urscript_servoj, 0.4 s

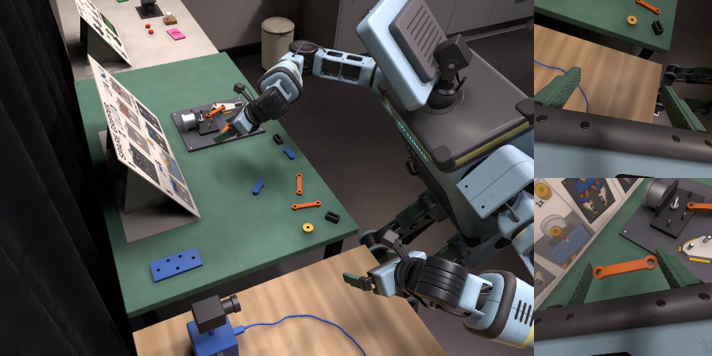R joints 121 41 -86 105 -138 98 92, 638 -275 127, 63 -42 -65, -56 -83 0, 87. L joints 66 88 -20 121 127 -71 136, 414 308 160, 18 -68 -71, -97 -26 0, 110. Torso joints 353. Base. Camera 767 759 938, -18 -69 -70, -97 24 1
servoj([2.1186, 0.7165, -1.4972, 1.8248, -2.4091, 1.7176, 1.5986]) # right
rq_move(54) # right
servoj([1.1448, 1.5293, -0.3439, 2.1063, 2.2092, -1.2329, 2.3747]) # left
rq_move(0) # left
set_torso([0.353])
set_base([0.000, 0.000, 0.0000])

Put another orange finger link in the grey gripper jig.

servoj([2.1191, 0.9035, -1.5061, 1.7619, -2.4172, 1.6634, 1.5505]) # right
rq_move(76) # right
servoj([1.1470, 1.5283, -0.3426, 2.1058, 2.2085, -1.2355, 2.3765]) # left
